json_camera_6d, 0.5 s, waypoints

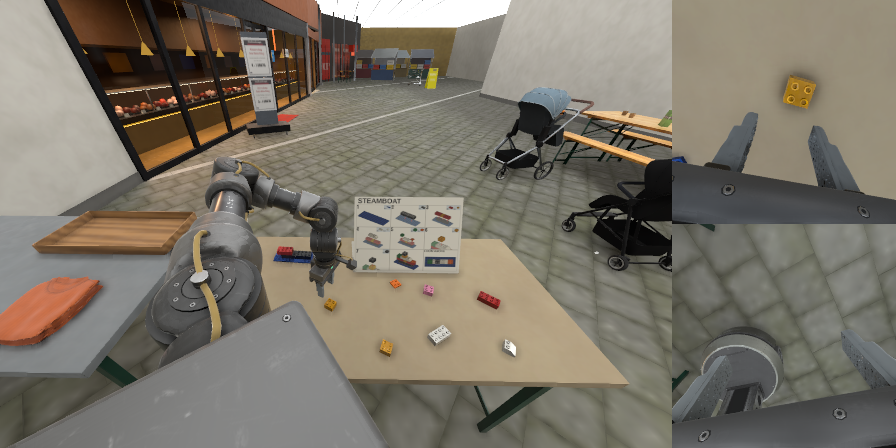R 584 536 168, 0 81 59, 55 49 -67, 110. L -34 211 758, 0 81 59, -48 52 -71, 52. Base. Head 56 36. Camera 694, 0 -81 -59
{"right": {"position": [0.584, 0.536, 0.168], "rotation": [0.834, -0.324, 0.447, 0.552, 0.490, -0.674], "gripper": 0.110}, "left": {"position": [-0.034, 0.211, 0.758], "rotation": [0.878, 0.287, -0.383, -0.479, 0.519, -0.708], "gripper": 0.052}, "base": [0.000, 0.000, 0.000], "head": [0.986, 0.629]}

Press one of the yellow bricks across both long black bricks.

{"right": {"position": [0.584, 0.535, 0.168], "rotation": [0.833, -0.325, 0.447, 0.553, 0.490, -0.674], "gripper": 0.110}, "left": {"position": [-0.016, 0.237, 0.749], "rotation": [0.869, 0.293, -0.399, -0.495, 0.510, -0.703], "gripper": 0.052}, "base": [0.000, 0.000, 0.000], "head": [0.985, 0.629]}
